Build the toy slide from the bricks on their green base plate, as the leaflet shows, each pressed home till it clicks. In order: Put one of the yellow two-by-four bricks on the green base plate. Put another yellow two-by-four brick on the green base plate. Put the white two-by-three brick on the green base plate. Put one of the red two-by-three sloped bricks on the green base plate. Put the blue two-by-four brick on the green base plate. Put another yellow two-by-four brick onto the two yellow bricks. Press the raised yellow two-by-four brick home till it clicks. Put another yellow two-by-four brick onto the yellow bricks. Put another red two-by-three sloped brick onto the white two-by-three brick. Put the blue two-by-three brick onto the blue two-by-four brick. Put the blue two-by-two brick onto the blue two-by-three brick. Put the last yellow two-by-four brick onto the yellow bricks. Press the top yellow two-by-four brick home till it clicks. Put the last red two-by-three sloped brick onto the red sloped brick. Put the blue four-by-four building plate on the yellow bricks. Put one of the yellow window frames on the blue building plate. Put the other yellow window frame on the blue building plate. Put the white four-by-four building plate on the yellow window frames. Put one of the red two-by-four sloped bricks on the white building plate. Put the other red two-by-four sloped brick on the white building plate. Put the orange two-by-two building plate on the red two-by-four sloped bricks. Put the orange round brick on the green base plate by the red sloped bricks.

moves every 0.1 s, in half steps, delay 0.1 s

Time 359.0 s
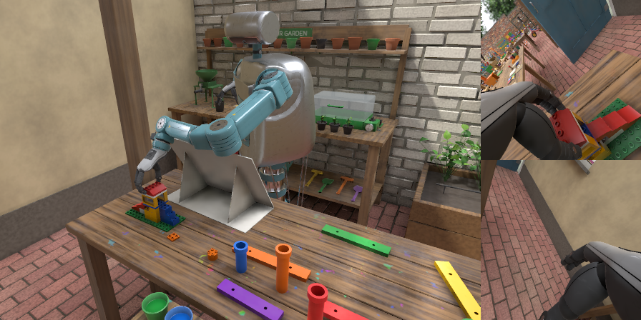C523 R480610726500600501400500505096t515488623i521606624m504606625e555589686 L416631498500600501554500584057t514489624i523417625m506417625e485577471

L503526503
L503526500503500500500
L503526500504500501500
L504524501504502501500
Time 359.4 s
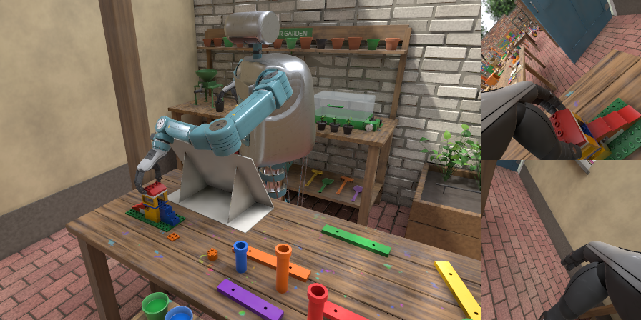C523 R481610726500600501400500505096t515488623i521606624m504606625e555589686 L416631498500600501554500584057t514489624i523417625m506417625e485577471

L504522501501502499500
L503518503498500496500
L503514503497500494500
L503510503
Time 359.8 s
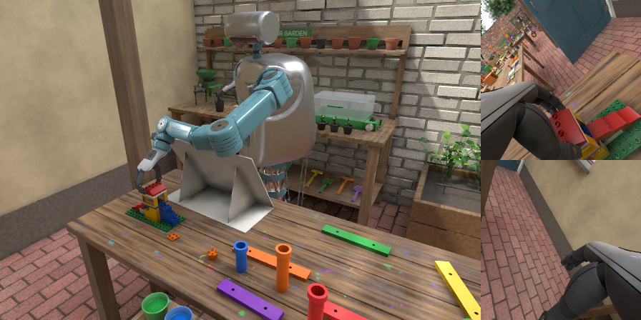C523 R480610726500600501400500505096t515488623i521606624m504606625e555589686 L416631498499600502554499584057t514489624i523417625m506417625e485577471

L503506503
L503502503t503468493i499516498m500515497
Lt501489499i500506500m500505499
Lt500501500i500499500m500499500
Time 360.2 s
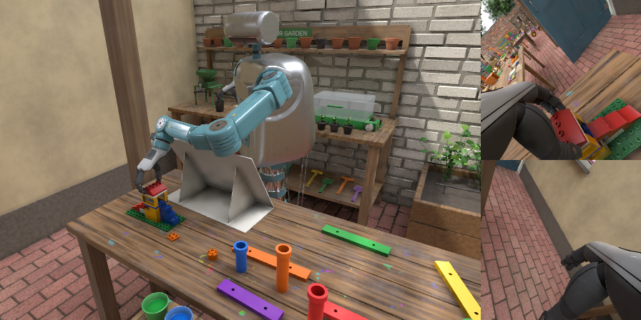C523 R480610726500600501400500505096t515488623i521606624m504606625e555589686 L416631498500600501554499584058t515489624i524417625m506417625e485577471

Lt500501500i500499500
Lt500501500i500499500m500499500
Lt500502500i500498500m500498500
Lt500506500i500495500m500495500
Lt500507500i500492500m500491500
